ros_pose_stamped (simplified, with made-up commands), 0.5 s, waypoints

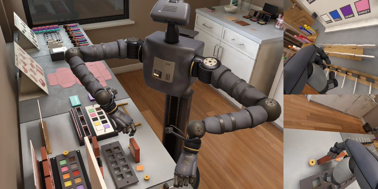R 397 -45 129, 0 -1 -100, -27 96 -1, 46, tips 15 16 124, 23 77 125, 6 77 125, -10 40 66, -21 39 59. L 538 329 164, 0 0 -100, -99 -17 0, 10, tips 17 -29 106, 17 -65 108, 6 -44 74, -10 -40 66, -22 -39 59. Base. Camera 1162 559 1019, -69 -46 -56, -56 83 1
right_pose: {position: {x: 0.3973, y: -0.0449, z: 0.1293}, orientation: {x: 0.134, y: -0.991, z: 0.003, w: 0.000}}
right_gripper: {position: 0.0462}
right_thumb: {thumb_x: 0.0151, thumb_y: 0.0161, thumb_z: 0.1245}
right_index: {index_x: 0.0233, index_y: 0.0774, index_z: 0.1253}
right_middle: {middle_x: 0.0058, middle_y: 0.0773, middle_z: 0.1253}
right_ring: {ring_x: -0.0095, ring_y: 0.0399, ring_z: 0.0659}
right_little: {little_x: -0.0207, little_y: 0.0391, little_z: 0.0594}
left_pose: {position: {x: 0.5381, y: 0.3292, z: 0.1641}, orientation: {x: -0.766, y: 0.643, z: 0.001, w: 0.002}}
left_gripper: {position: 0.0103}
left_thumb: {thumb_x: 0.0172, thumb_y: -0.0291, thumb_z: 0.1065}
left_index: {index_x: 0.0175, index_y: -0.0648, index_z: 0.1079}
left_middle: {middle_x: 0.0064, middle_y: -0.0438, middle_z: 0.0740}
left_ring: {ring_x: -0.0103, ring_y: -0.0403, ring_z: 0.0661}
left_little: {little_x: -0.0217, little_y: -0.0388, little_z: 0.0595}
base: {forward: 0.0000, left: 0.0000, turn_left: 0.000}

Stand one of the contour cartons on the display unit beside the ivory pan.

right_pose: {position: {x: 0.4111, y: 0.0091, z: 0.1359}, orientation: {x: 0.398, y: -0.918, z: -0.001, w: 0.000}}
right_gripper: {position: 0.0427}
right_thumb: {thumb_x: 0.0151, thumb_y: 0.0179, thumb_z: 0.1240}
right_index: {index_x: 0.0233, index_y: 0.0756, index_z: 0.1253}
right_middle: {middle_x: 0.0068, middle_y: 0.0759, middle_z: 0.1252}
right_ring: {ring_x: -0.0105, ring_y: 0.0399, ring_z: 0.0659}
right_little: {little_x: -0.0218, little_y: 0.0391, little_z: 0.0595}
left_pose: {position: {x: 0.5382, y: 0.3296, z: 0.1639}, orientation: {x: -0.766, y: 0.643, z: 0.000, w: 0.001}}
left_gripper: {position: 0.0101}
left_thumb: {thumb_x: 0.0171, thumb_y: -0.0291, thumb_z: 0.1065}
left_index: {index_x: 0.0174, index_y: -0.0644, index_z: 0.1078}
left_middle: {middle_x: 0.0063, middle_y: -0.0436, middle_z: 0.0737}
left_little: {little_x: -0.0211, little_y: -0.0393, little_z: 0.0593}
base: {forward: 0.0001, left: 0.0000, turn_left: 0.000}
